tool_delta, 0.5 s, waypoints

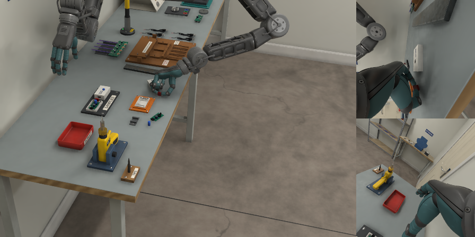R -344 831 1493, 0 100 0, -22 0 -98, 96, tips 15 -12 123, 21 106 124, 4 106 125, -13 107 122. L -34 1062 1672, -30 70 -65, 93 8 -35, 3, tips 17 -33 106, 18 -59 108, 7 -44 67, -10 -41 60. Base. Camera 1869, 2 57 82, 100 -4 0

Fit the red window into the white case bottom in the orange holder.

R500500500 L501501502500498500497t500498499i500503499m500500500r500500500 B500500500
